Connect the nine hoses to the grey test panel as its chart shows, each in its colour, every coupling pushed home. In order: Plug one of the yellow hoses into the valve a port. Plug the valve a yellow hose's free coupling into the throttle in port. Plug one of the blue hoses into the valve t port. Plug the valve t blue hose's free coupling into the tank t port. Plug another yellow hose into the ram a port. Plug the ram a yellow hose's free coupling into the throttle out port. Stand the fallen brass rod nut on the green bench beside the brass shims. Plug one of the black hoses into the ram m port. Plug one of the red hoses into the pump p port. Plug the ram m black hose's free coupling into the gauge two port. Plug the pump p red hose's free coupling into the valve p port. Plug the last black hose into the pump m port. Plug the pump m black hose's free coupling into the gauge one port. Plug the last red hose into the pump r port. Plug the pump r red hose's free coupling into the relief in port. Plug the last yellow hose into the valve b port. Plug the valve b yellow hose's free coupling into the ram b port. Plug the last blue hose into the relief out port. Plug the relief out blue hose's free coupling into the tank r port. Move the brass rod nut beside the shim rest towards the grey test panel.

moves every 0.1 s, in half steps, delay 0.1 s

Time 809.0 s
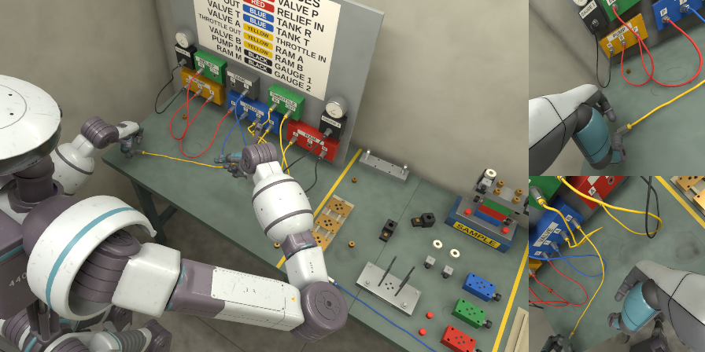C554 R470775464417540538548586514015t521533653i523583655m509555593e534740330 L381809510501600504477504403016t524467633i526417635m509446593e296800411

L501530504
L500526500
L500524498
L500516498
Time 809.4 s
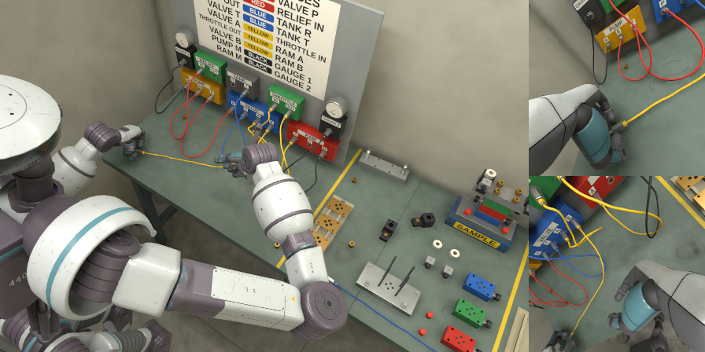C554 R470775464417540538548586514015t521533653i523583655m509555593e534740330 L381815511501600503477504403016t524467633i526417635m509446593e296800409

L500506500
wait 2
L500500500500502500500t500496500i500503500
Lt500495500i501504500
Li501504500
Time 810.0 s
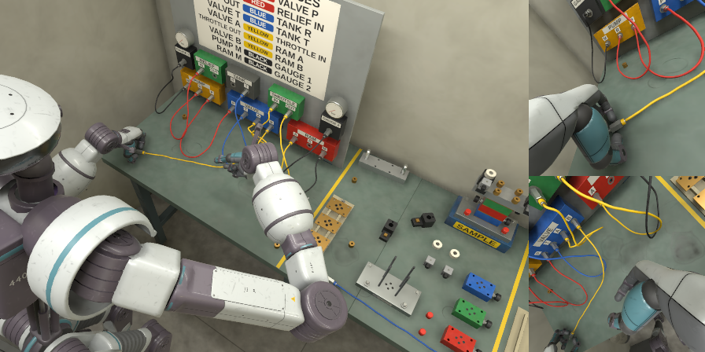C554 R470775464417540538548586514015t521533653i523583655m509555593e534740330 L381816510501600503477504403015t524467633i526417635m509446593e296800408

Li501504501
Li500504501
Lt500499500i500505500
Lt500498500i500505500
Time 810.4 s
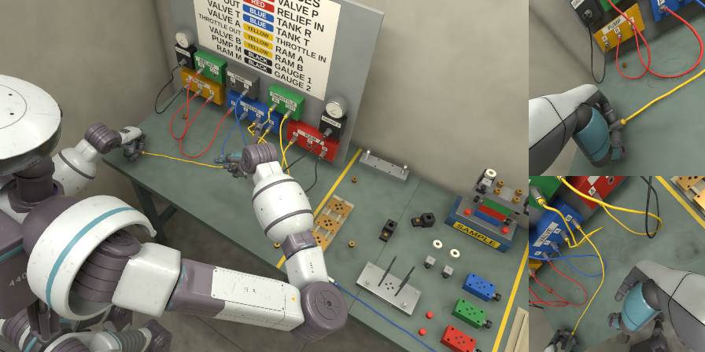C554 R470775464417540538548586514015t521533653i523583655m509555593e534740330 L381816510501600503476504403008t524462633i527423636m509446593e295800408

Lt500497500i501505500
Lt500499499i500502499
Lt500495497i501504497m500500497
Lt501491496i502508495m500501496
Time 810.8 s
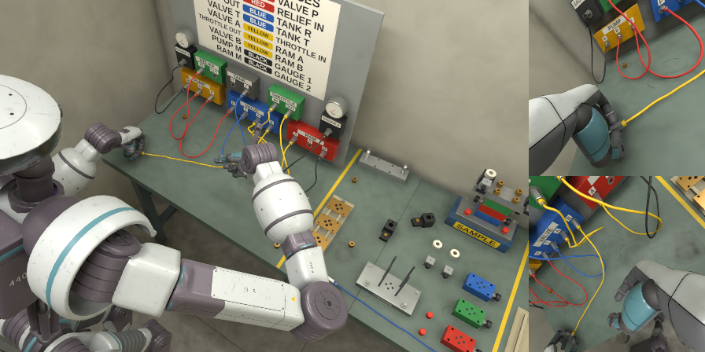C554 R470775464417540538548586514015t521533653i523583655m509555593e534740330 L381816510501600503476504403005t524461634i527427636m509446593e295800408

Lt501491496
Lt501490496i501509496m500500496
Li501509496m500500496
Lt501491497m500500496
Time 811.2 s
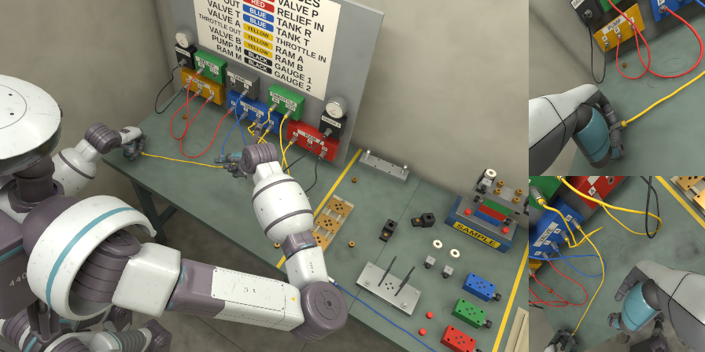C554 R470775464417540538548586514015t521533653i523583655m509555593e534740330 L381816510501600503476504403002t524459632i528428634m509446589e295800408

Lm500500496
hold
Lm500500496
hold
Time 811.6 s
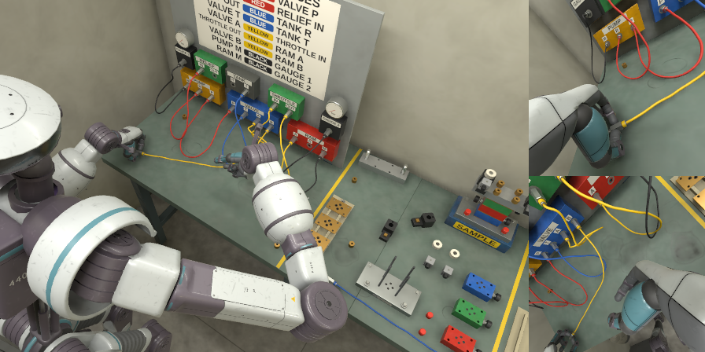C554 R470775464417540538548586514015t521533653i523583655m509555593e534740330 L381816510501600503476504403002t524459632i527428635m509446583e295800408

Lt502492497i501508497m500499497
hold
hold
L500488500
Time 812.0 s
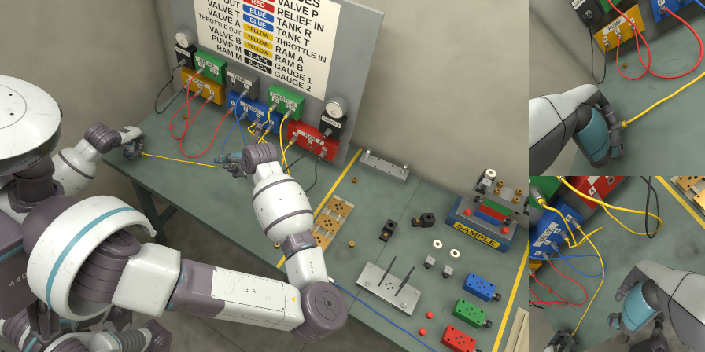C554 R470775464417540538548586514015t521533653i523583655m509555593e534740330 L381816510501600504476504403001t524458632i527428635m509445580e295800408

L504470497
L519454491504504499500t502490496i502510495m500499499
L534448482506510497500
L549446476507516495500
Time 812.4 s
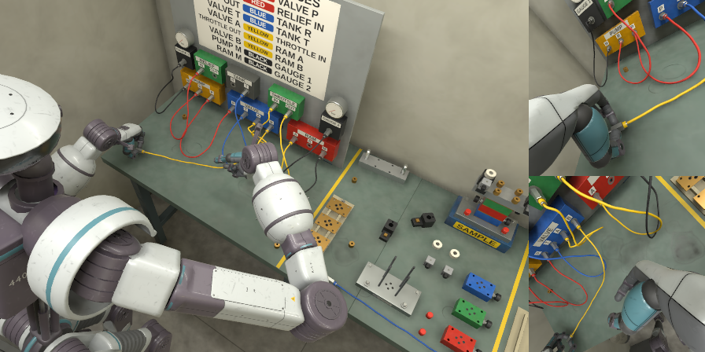C554 R470775465417540538548586514015t521533653i523583655m509555593e534740330 L383810510501600505475505403002t524459632i527429635m509445579e296800410

L560448472509520492500
L566454467511522490500
L567460465510524488500
L568468467510526488500
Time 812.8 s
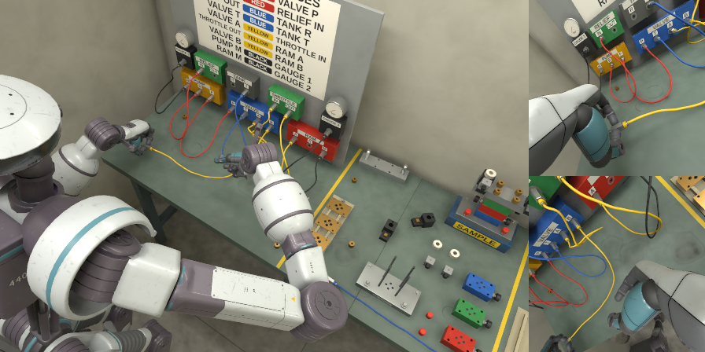C554 R470775464417540538548586514015t521533653i523583655m509555593e534740330 L395799504507599511463513408002t525458632i527429635m509444579e299801413

L566476467512526488500
L564484467513526490500
L562488468512526488500
L562488470512526488500
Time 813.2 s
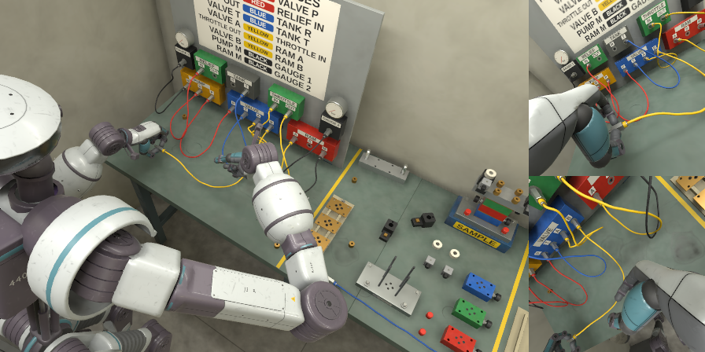C554 R470775464417540538548586514015t521533653i523583655m509555593e534740330 L410794497517597518447524418002t525458632i527429635m509444579e300801414

L562490468512528488500
L562488470512528488500
R498502500 L562488470512526488500
R483508509 L562488470512526488500
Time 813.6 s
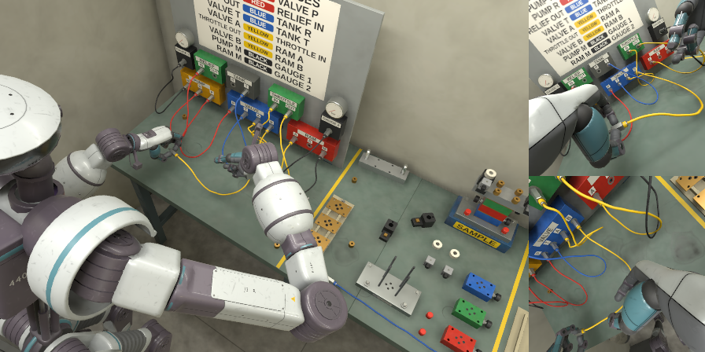C554 R470775464417540538548586514015t521533653i523583655m509555593e534740330 L422791492526594522436534431002t525458632i527429635m509444579e300801416

R466516518 L562490470510526488500
R450524528e489526544 L560490472510528488500
R441528536e486530553 L558490472512526488500
R447522533500500498500 L549492478510522488500
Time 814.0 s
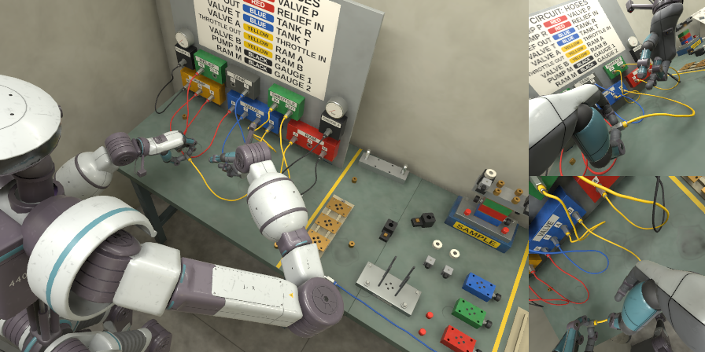C554 R464778468417540538548586514015t521533653i523583655m509555593e533744335 L438788485539589524426546450002t525458632i527429635m509444579e301800421

R463516520 L538492482507516491500
R481508509 L521494491503510495500
hold
hold
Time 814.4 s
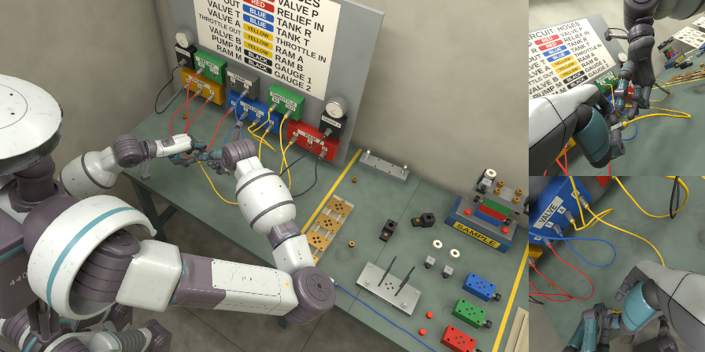C554 R455782472417541537549586514015t521533653i523583655m509555593e530749342 L447786481547585524424552462002t525458632i527429635m509444579e302799426

hold
R494504501505500503500
R488510502509502507500
R482518503511502508500
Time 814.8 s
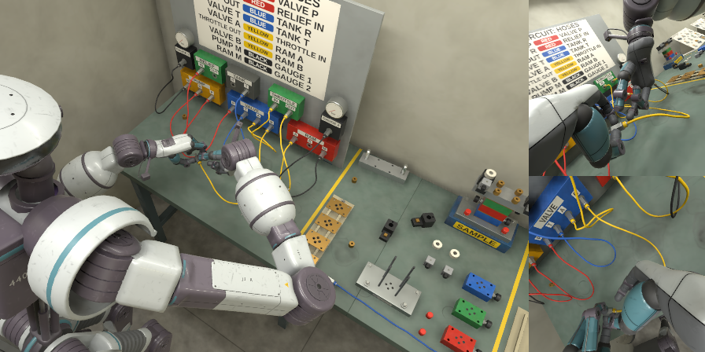C554 R454782473417540538548586515015t521533653i523583655m509555593e530749342 L447786481547585524424553463002t525458632i527429635m509444579e301799426

R477520506513500508500
R475516508509500507500
R475512510
R485506508
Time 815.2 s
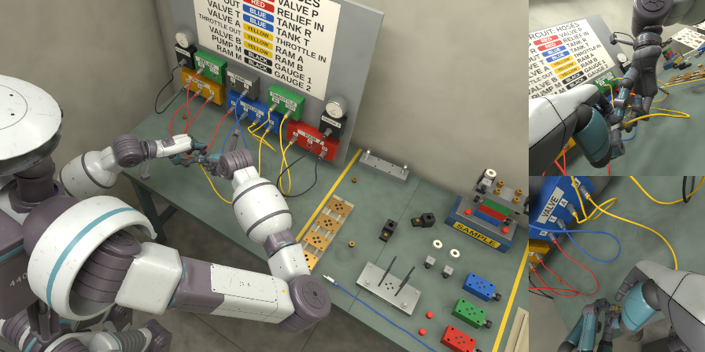C554 R450785474415532541543587522015t521533653i523583655m509555593e527754339 L447786481547585524424553463002t525458632i527429635m509444579e301799426

hold
hold
hold
hold
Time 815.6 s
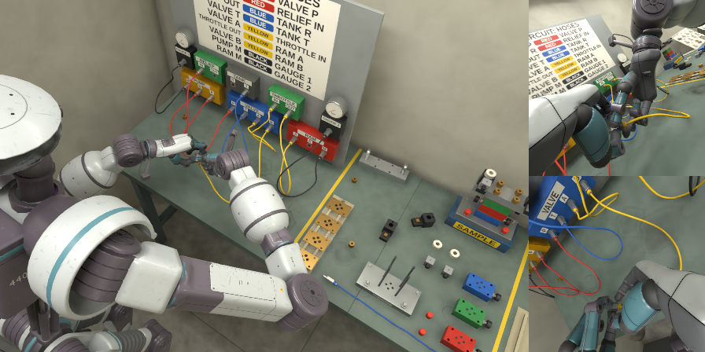C554 R448786475415532542543587522015t521533653i523583655m509555593e526755340 L447786481547585524424553463002t525458632i527429635m509444579e301799426

Rt500502500i500499500
Rt500505500i500496500
hold
Rt500504500i501496500
Rt500503500i501496500
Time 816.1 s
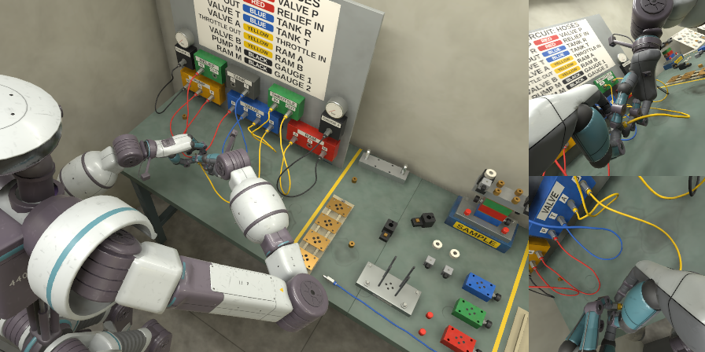C554 R448786475415532542543587522011t522536653i523581655m509555593e526755340 L447786481547585524424553463002t525458632i527429635m509444579e301799426

Rt500503500i501496500
Rt500503500i500496500
Rt500504500i500496500
Rt500504500i500496500
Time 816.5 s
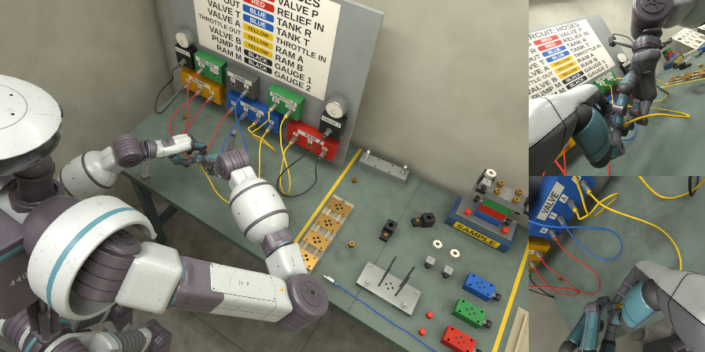C554 R448786475415532542543587522004t522540653i524576655m509555593e526755340 L447786481547585524424553463002t525458632i527429635m509444579e301799426

Rt500504499i500496499
Rt501512496i502488496m500500497
Rt502520492i504480492m500499496
Rt502522492i504479492
Rt502523492i504478491m500500496
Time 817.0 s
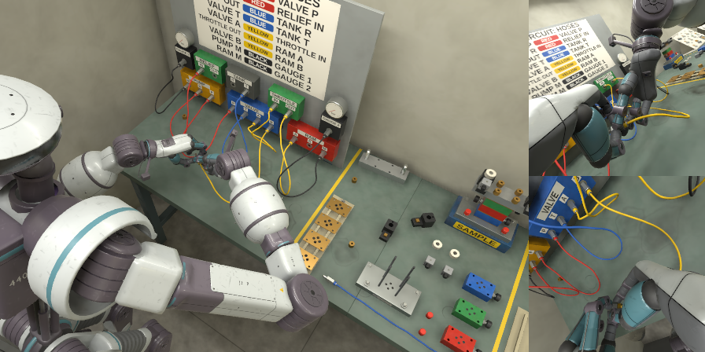C554 R448786475415532542543587522001t522542653i524573655m509555590e526755340 L447786481547585524424553463002t525458633i527429635m509444579e301799426

R500500500m500500496
Rm500500496
Rm500500496
Lt501493498i501508496
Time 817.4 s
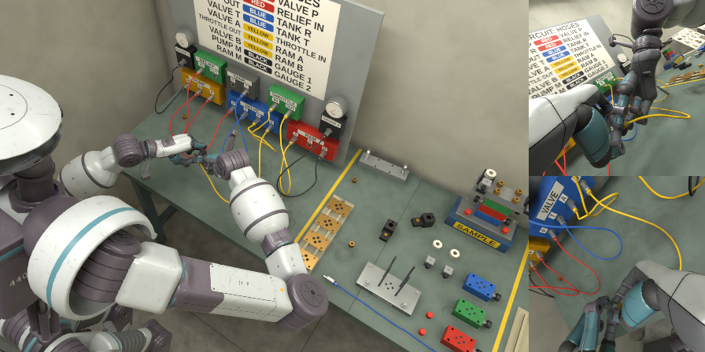C554 R448786475415532542543588522000t522543653i526573655m509554585e526755340 L447786481547585524424553463002t525458633i527429635m509444579e301799426

Rm500500496 Lt500498499i500503499
Lt500501500i500499500
Rm500501497
Lt500501500i500499500
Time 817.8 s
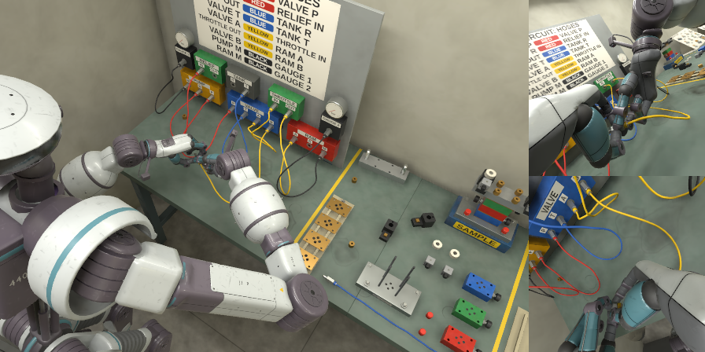C554 R448786475415532542543588522000t522543653i526573655m509554581e526755340 L447786481547585524424553463003t524459633i527428635m509444579e301799426

Lt500501500i500499500
Lt501503500i500497500
Rt504521493m500501499 Lt500508501i499491500m500501504
L499500504t500511501i498486499m500500507
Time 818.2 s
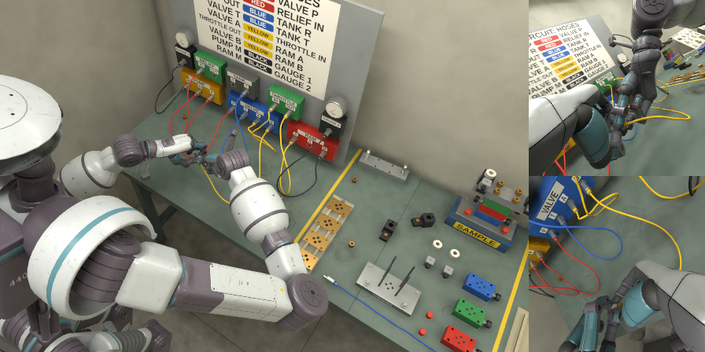C554 R448786475415532542543588522000t521543652i526573655m509555579e526755340 L447786481547585524424553463005t525461633i527426635m509444579e301799426

L489492518t499508501i498490500m500500507
L475482536t499502499m500500507
L462462551m500501506
Rt505522493i502479492 L450444557i500501500m500501506
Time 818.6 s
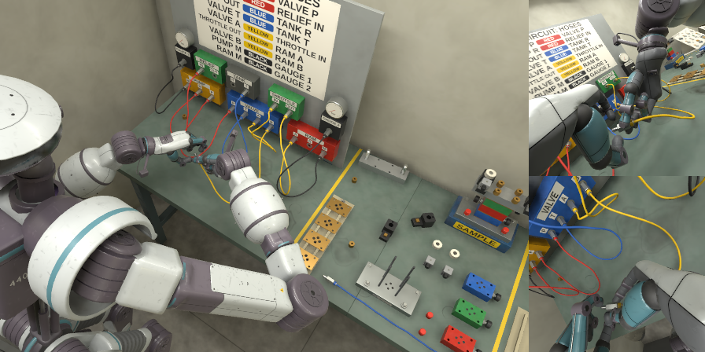C554 R448786475415532542543587522001t521543653i526573655m509556578e526755340 L444785485547585524424553463021t524471634i525414635m509445587e299797429

L439440558498494502500t500499500
R500498498500502500500 L428446556497486505500
R499492492499508504500 L421468551493476507500
R499486484499514506500 L417490548491468509500
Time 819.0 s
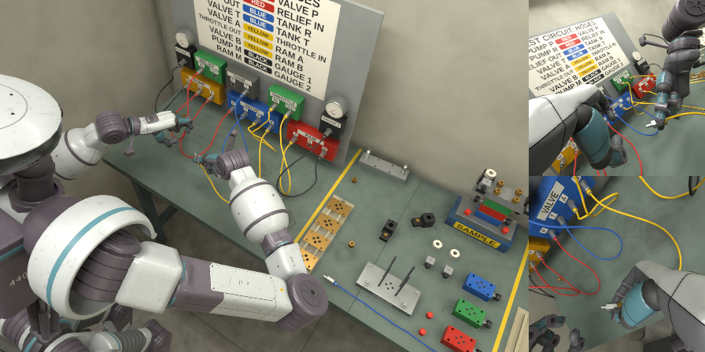C554 R448786475415532542543588522001t521544653i526573655m509556578e526755340 L433774496545586524424552460019t524469633i525415635m509446593e290789440

R503478471500524510500 L416502544490464512500
R512474462498532514500 L416504542490462512500
R527478453499534516500 L418504542492462511500
R544482446499534516500t506521492i502478491e508472414 L423506541492464513500
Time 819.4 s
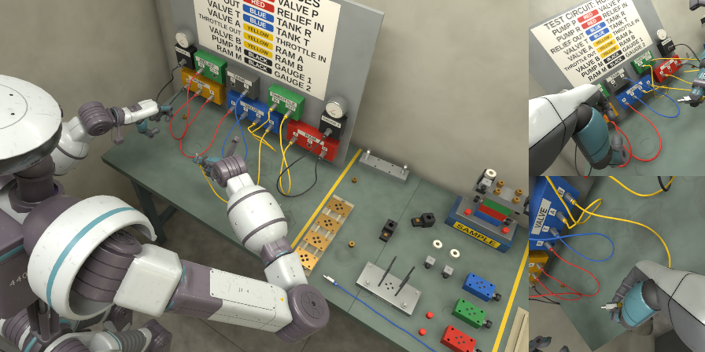C554 R449781470421526555540591513001t521544653i526573655m509556578e526755332 L412772507532591527435542437018t524469633i525415635m509446593e285789436

R565490437496532515500e514452398 L440506532494472511500
R580496432498532514500e511440393 L457504523495480509500
R587500433498530514500e509432391 L478504512
R587500433498528514500e508422399
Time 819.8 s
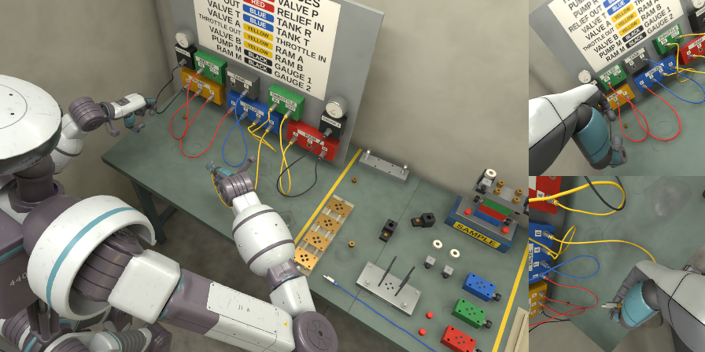C554 R463778458435520573531595502001t523543653i524573655m509556578e528746311 L398772514521594528446535423018t524469633i525415635m509446593e284789434

R587500435498528512500e507412406 L500502500500498502500
R587504435498528512500
R591502447498528512500
R595506462498528512500
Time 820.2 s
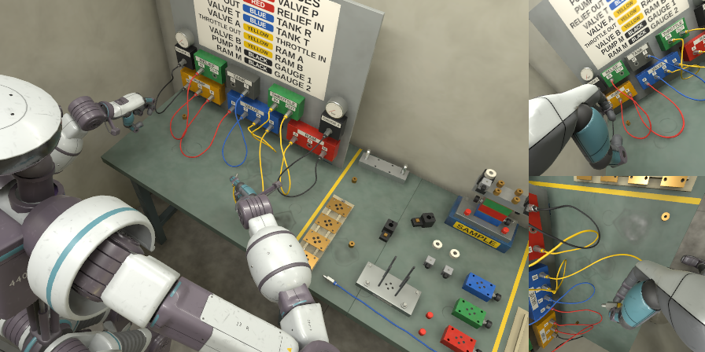C554 R483778445450515585522597495001t523543653i524573655m509556578e530728290 L397773514520594528447534422018t524469633i525415635m509446593e285789434

R597512497498526512500 L500500500
R592518532498524511500
R583522562499520508500t501522492
R572522580499516506500e502574561
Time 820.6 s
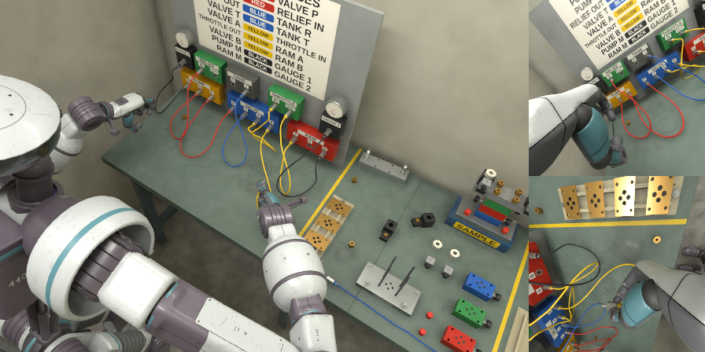C554 R501780442464513593512599491001t523543653i524573655m509556578e530722286 L397773514519594528447534422018t524469633i525415635m509446593e285789434

R564522585499514504500
R563520587499512504500 L500500500
R562522583499512504500
R560520582499512504500
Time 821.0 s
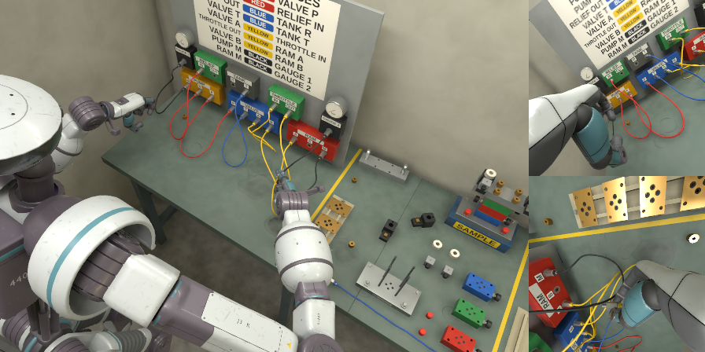C554 R517785459474512596507599489001t522543653i524573655m509556578e530737300 L397773514519594528447534422018t524469633i525415635m509446593e285789434

R555520578498510502500e498544577
R550518573e498534575
R545516568500504500500e497528569
R542516560500504500500
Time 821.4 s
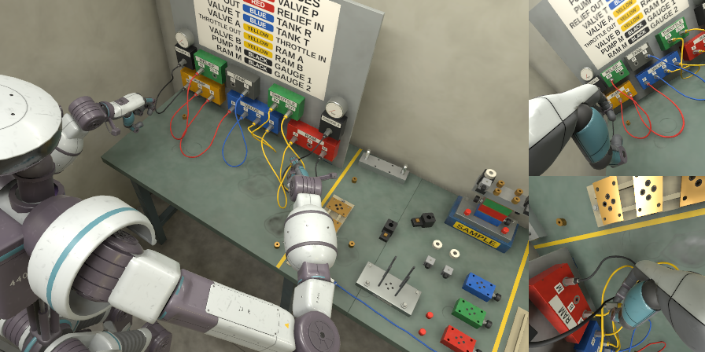C554 R531790478480512597503599488001t522543653i524573655m509556578e529748316 L397773514519594528447534422018t524469633i525415635m509446593e285789434

R534514549
R526510538
R514504522
R505502507
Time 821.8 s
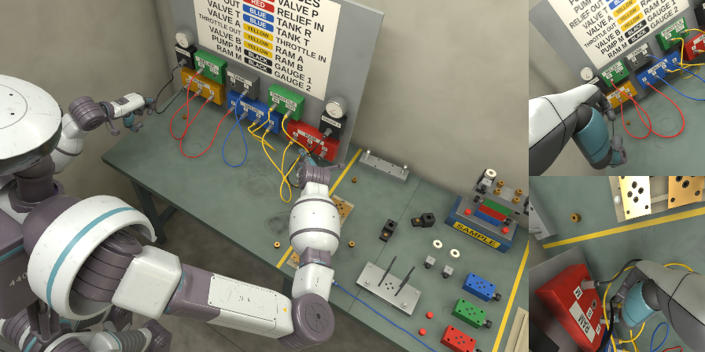C554 R538793489481512597502599488001t522543653i524573655m509556578e528752328 L397773514519594528447534422018t524469633i525415635m509446593e285789434

hold
hold
hold
R501502504500502500500
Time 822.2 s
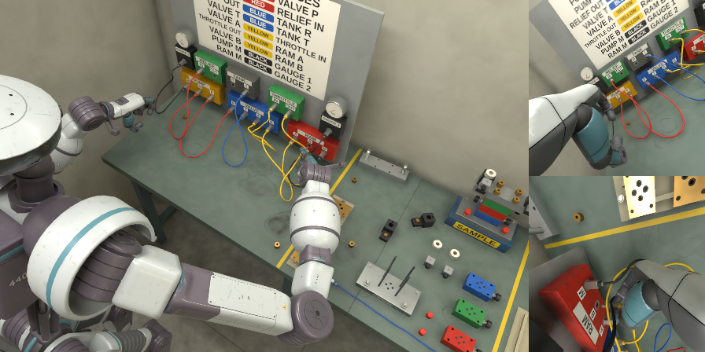C554 R539793490482512598503599488001t522543653i524573655m509556578e528752329 L397773514519594528447534422018t524469633i525415635m509446593e285789434

R503502508
R506500509500502500500
R508500511500502500500
R508500509
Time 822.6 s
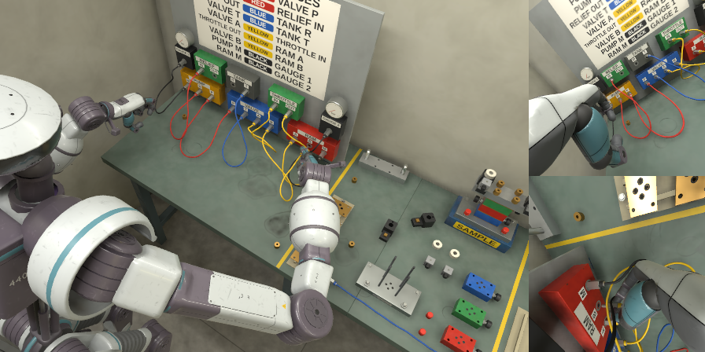C554 R540793491483512598502599488001t522543653i524573655m509556578e527753330 L397773514519594528447534422018t524469633i525415635m509446593e285789434

R505500507
R505500507
R505500507
R505500507
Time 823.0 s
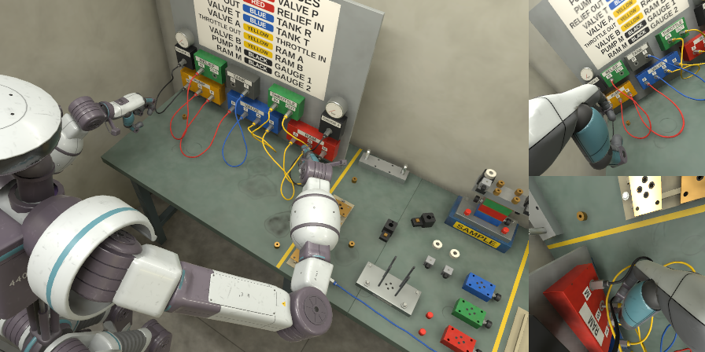C554 R541793493483512598502599488001t522543653i524573655m509556578e527753332 L397773514519594528447534422018t524469633i525415635m509446593e285789434

R506500509
R506500511
R506500511
R500500500
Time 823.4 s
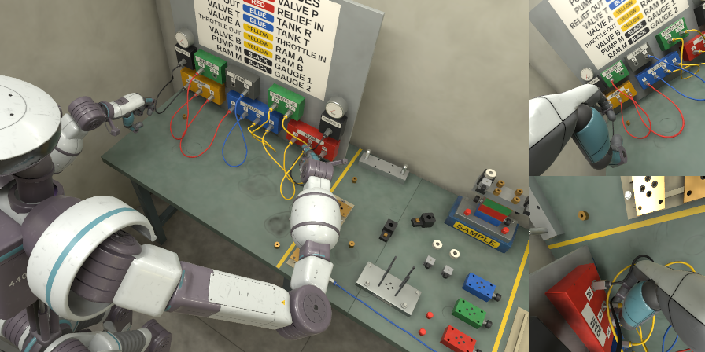C554 R542794494483512598502599488001t521544652i524574655m509556578e527754334 L397773514519594528447534422018t524469633i525415635m509446593e285789434

hold
hold
hold
hold
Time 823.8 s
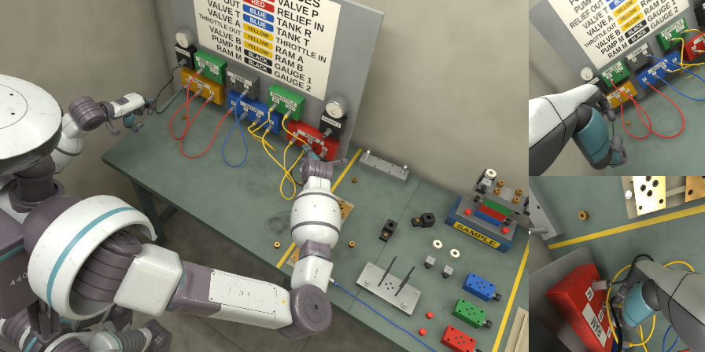C554 R542793494484512598502599488001t521544653i524573655m509556578e527754334 L397773514519594528447534422018t524469633i525415635m509446593e285789434

hold
R500498500
Rt502515495i503484494m500500502
Rt501502498i501497498m500499504
Rt500491500i499508500m500498512
Rt500489501i498510501m500499507
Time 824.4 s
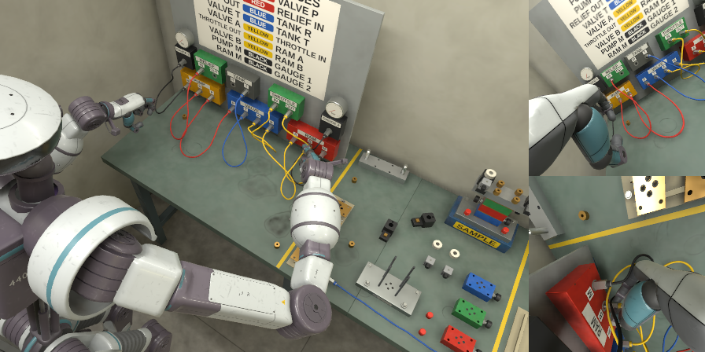C554 R542793494484512598502599488002t522542652i524575654m509555581e527754334 L397773514519594528447534422018t524469633i525415635m509446593e285789434

R499500496t500489502i498510501
R502498477502502500500t500492501i499507500m500500503
R504494461502504500500i500502500m500500503
R500490460502512498500t500497500i500499500
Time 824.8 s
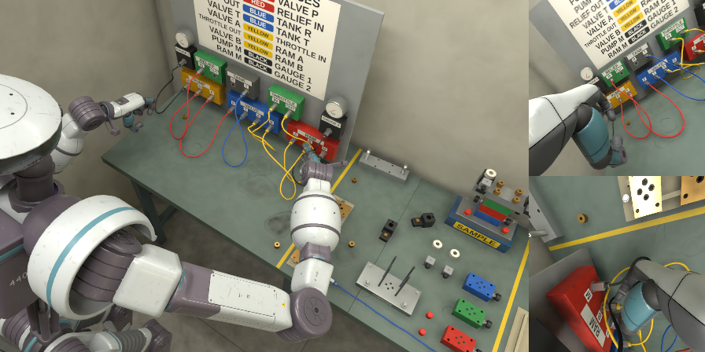C554 R542793493484512598502599488017t521532654i523585655m509555588e527753332 L397773514519594528447534422018t524469633i525415635m509446593e285789434

R494484475503522495500m500500503e486516466
R485484492505522495500t500507499i500495499m500500502e448576490
R489488496505518495500t501514497i501490497m500500498e408622507
R496494490504518497500t500501500i500499500m500500501e397622515
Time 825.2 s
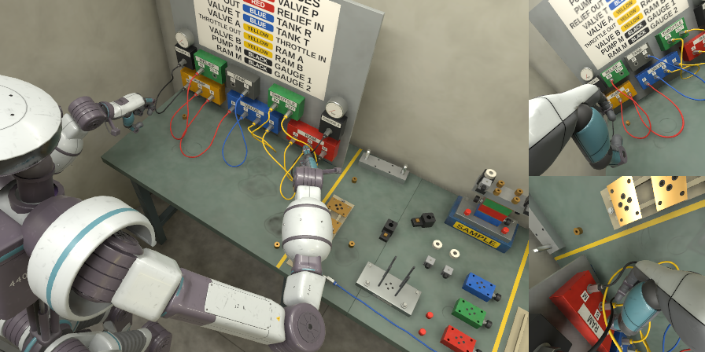C554 R541790487496510599504599490017t521531653i523583655m509554592e523759325 L397773514519594528447534422018t524469633i525415635m509446593e285789434

R498492488506522497500t500496501i500503501e394610523
R494490489505526495500e376612538
R490490489505530495500e359612553
R490486489507532495500e354598562
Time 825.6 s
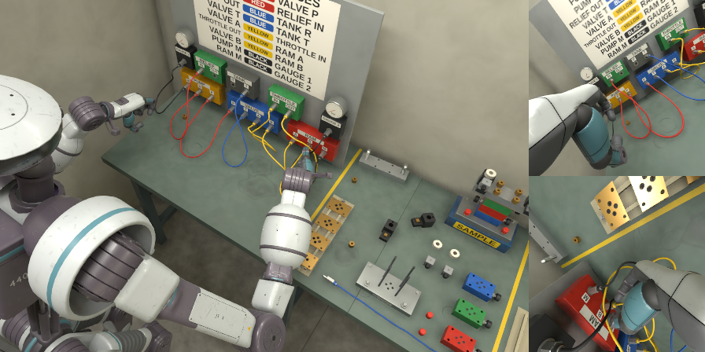C554 R541788484513507599505600493014t522534653i523583655m509554593e500783329 L398773514519594528447534422018t524469633i525415635m509446593e285789434

R490490489507532495500e362578563
R492490491505526495500e389554554
R495492495504518497500e422532541
R498498498502510500500t499498500
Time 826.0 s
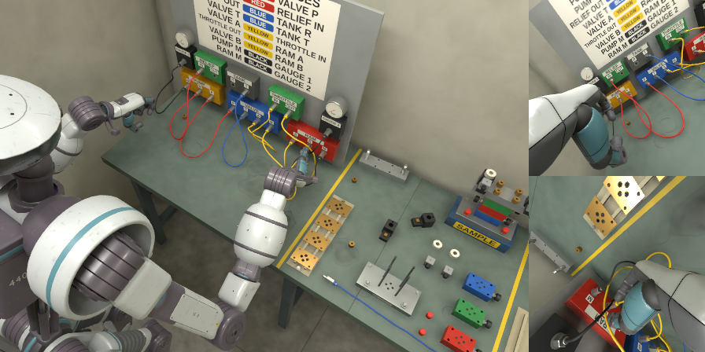C554 R540785481530502595507600495015t522533653i523583655m509554593e474799340 L397773514519594528447534422018t524469633i525415635m509446593e285789434

R500500500
hold
hold
Rt501500500i499502500
Rt500492502i500511502m499501506
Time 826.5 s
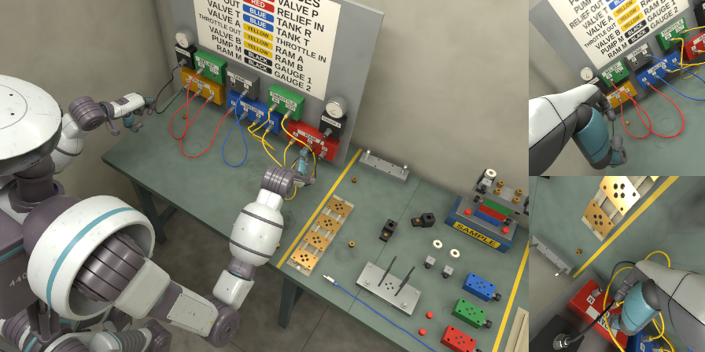C554 R540785481534502594507600496016t521532653i523583655m509554593e469801343 L397773514519594528447534422018t524469633i525415635m509446593e285789434

Rt500478503i503527503m498512535
Rt500463500i508534501m497542555
Rt500463497i508531497m500568549
Ri508520496m502563525
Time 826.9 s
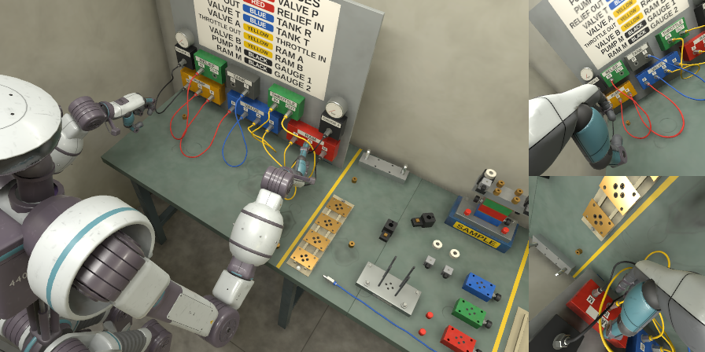C554 R540785481534502594507600496072t521504655i528615657m506579641e469801343 L397773514519594528447534422018t524469633i525415635m509446593e285789434

Rt500487497i504511497m503531505
Rt500493498m502513500
Rt500495498
Rt500499499i500499500m500499500
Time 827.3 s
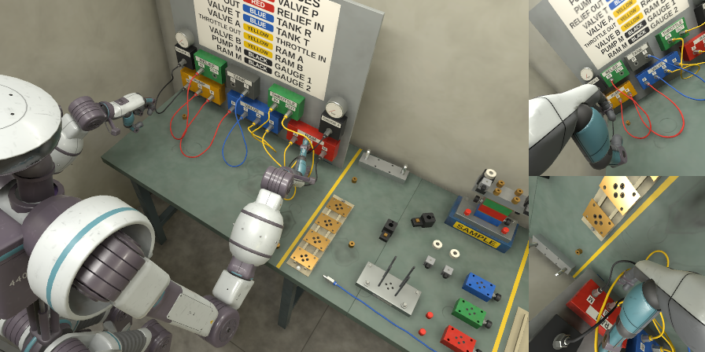C554 R540785481534502594507600496119t522487652i533629654m509626655e469801343 L397773514519594528447534422018t524469633i525415635m509446593e285789434

R498502502t500505502i500496501m500493500e491504508
R498506502t500510502i500493501m500490500e480506513
R499510504t500511502i500491501m500489500e475508518
R499510504t499511501i500490500m500489500e473508519
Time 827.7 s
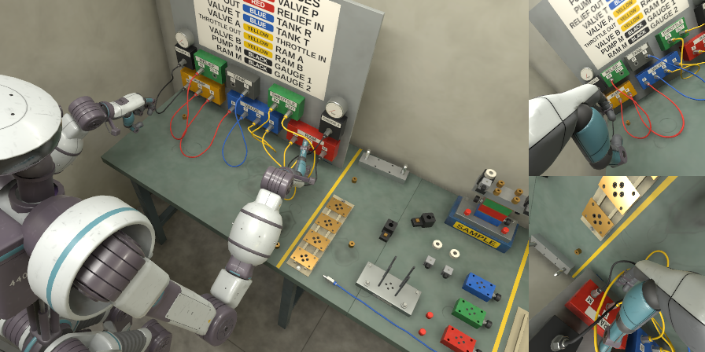C554 R540785481534502594507600496113t522490653i533625655m509622655e467802344 L397773514519594528447534422018t524469633i525415635m509446593e285789434

R499512504t499508500i500490500m500489500e478506516
R497508505i500491500m500489500
R497510505t500502498i500491500m500489500
R499512504t500505500i500491500m500489500
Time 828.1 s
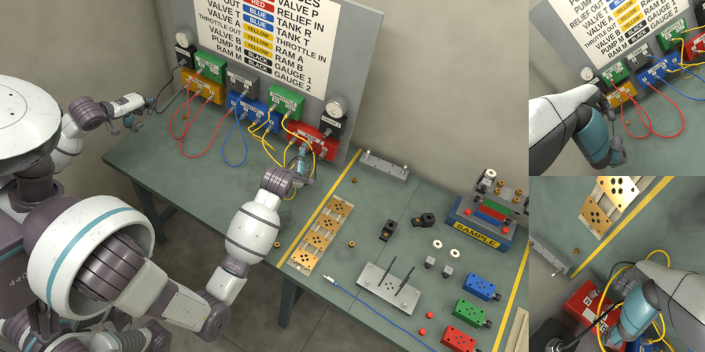C554 R540787482534501594507600496087t521502654i533612655m509608655e463803347 L397773514519594528447534422018t524469633i525415635m509446593e285789434

R499510506t500508500i500491500m500490500
R499508506498500500500t500510500i500490500m500489500
R499508504t500510500i500489500m500490500
R499510504t500510500i500489500m500495500
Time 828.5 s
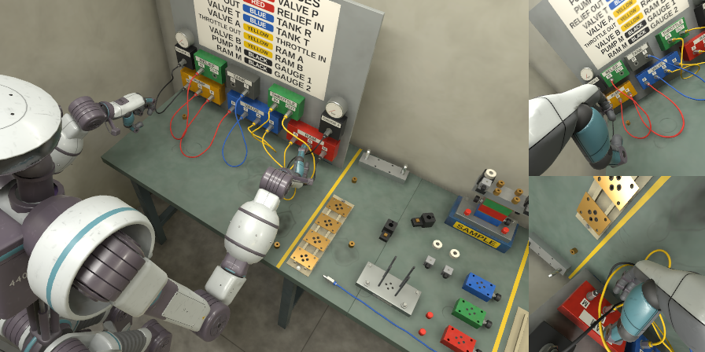C554 R539790484534502594507600495063t521512653i533598655m509592655e462803348 L397773514519594528447534422018t524469633i525415635m509446593e285789434

R497512505t500510500i500494500m500496500
R497510505t500510500i500494500
R499508504t500501500i500497500
Rt501508498i500491498m500493498
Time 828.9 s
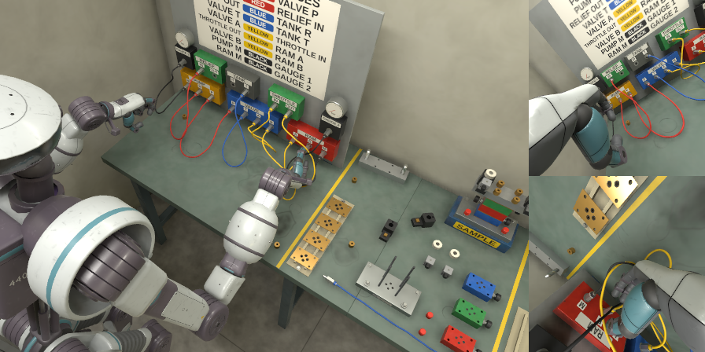C554 R539792485534502594507600495043t521524654i533588655m509587655e461803348 L397773514519594528447534422018t524469633i525415635m509446593e285789434

R500500500t500502500i500499500m500500499
Rt500505500m500502500
Rt500506500i500497500m500498500
Rt500502500i500501500m500502501
